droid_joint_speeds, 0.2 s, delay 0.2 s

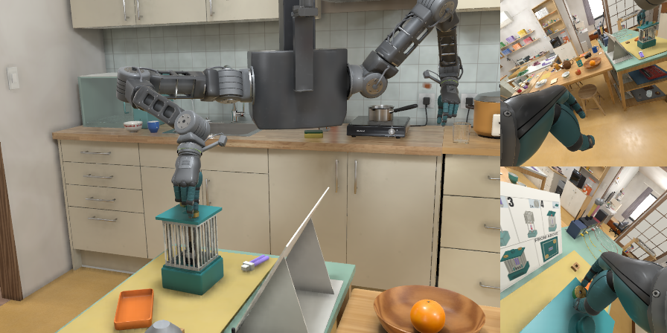R joints 110 72 -123 110 -124 54 -114, 556 -380 233, -1 0 -100, 97 -23 -1, 16, tips 17 26 124, 15 68 125, 7 46 63, -10 43 56. L joints -17 147 -116 119 49 84 23, -18 546 332, -2 -17 -98, -99 17 0, 23, tips 15 -20 124, 15 -73 125, 7 -43 74, -10 -40 66. Torso joints 385. Base. Camera 1830 -352 644, -97 9 -23, 10 99 -3

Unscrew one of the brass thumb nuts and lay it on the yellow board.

[-0.22, -0.58, 0.22, -0.34, 0.29, 1.19, 1.72, 0.80, -0.005, -0.002, 0.000, 0.000, 0.000, 0.000, 0.000, -0.010, 0.035, 0.000, -0.015, 0.030, 0.00, 0.00, 0.00, 0.01, 0.00, 0.00, -0.01, 0.76, 0.000, 0.000, 0.000, 0.000, 0.000, 0.000, 0.000, 0.000, 0.000, 0.000, 0.000, 0.000, 0.000, 0.000, 0.000, 0.00]
